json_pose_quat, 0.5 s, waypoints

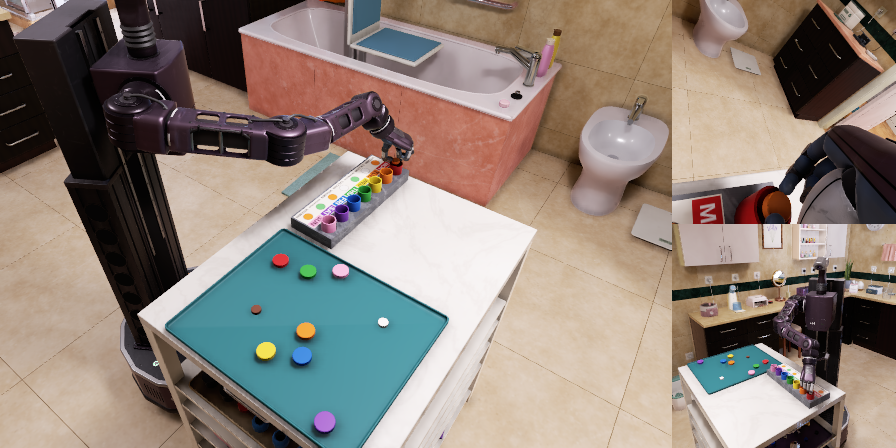R 633 103 67, 0 0 -100, 98 21 0, 10, tips 14 21 91, 15 50 92, 5 37 57, -8 35 50, -18 34 46. Base. Camera 559 -996 823, -6 74 -67, 100 9 1
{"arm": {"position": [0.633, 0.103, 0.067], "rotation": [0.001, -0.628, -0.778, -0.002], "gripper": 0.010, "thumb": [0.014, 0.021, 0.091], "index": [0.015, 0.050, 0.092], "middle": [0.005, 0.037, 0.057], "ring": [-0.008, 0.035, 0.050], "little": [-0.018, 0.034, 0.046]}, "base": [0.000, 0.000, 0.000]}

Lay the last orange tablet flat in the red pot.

{"arm": {"position": [0.632, 0.102, 0.063], "rotation": [-0.001, -0.625, -0.780, -0.004], "gripper": 0.006, "thumb": [0.014, 0.023, 0.090], "index": [0.016, 0.046, 0.090]}}
